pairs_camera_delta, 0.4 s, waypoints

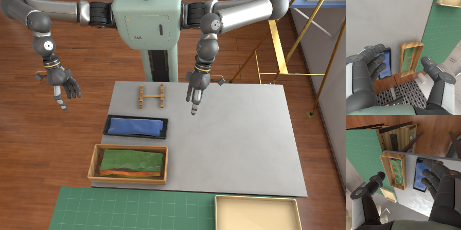R -431 -61 1058, 18 84 52, 6 -54 84, 80, tips 0 -49 145, 23 48 147, 0 48 147, -23 48 147. L 84 -42 1023, -16 83 53, -6 53 -85, 77, tips 0 48 145, 23 -46 147, 0 -47 147, -23 -46 147. Base. Camera 1870, -4 -54 -84

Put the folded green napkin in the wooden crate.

R: position x=-3 y=-3 z=-1 rotation rx=+0.0 ry=-0.1 rz=+0.2 grip=+31 thumb thumb_x=+0 thumb_y=-17 thumb_z=+0 index index_x=+0 index_y=+17 index_z=+0 middle middle_x=+0 middle_y=+16 middle_z=+0 ring ring_x=+0 ring_y=+17 ring_z=+0 | L: position x=+5 y=-3 z=-1 rotation rx=+0.2 ry=+0.0 rz=-0.1 grip=+32 thumb thumb_x=+0 thumb_y=+18 thumb_z=+0 index index_x=+0 index_y=-17 index_z=+0 middle middle_x=+0 middle_y=-16 middle_z=+0 ring ring_x=+0 ring_y=-16 ring_z=+0 | base forward=+0 left=+0 turn_left=+0.0
